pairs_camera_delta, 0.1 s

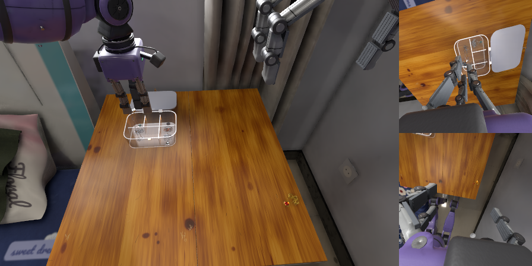R 156 -90 294, 0 67 75, 100 -3 3, 128. L -168 -75 578, 0 67 74, -7 -74 67, 7. Camera 1107, 0 -67 -74

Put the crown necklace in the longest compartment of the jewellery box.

R: position x=+0 y=+0 z=+0 grip=+1 | L: position x=-3 y=+27 z=+32 rotation rx=+0.2 ry=+0.1 rz=-0.1 grip=-2
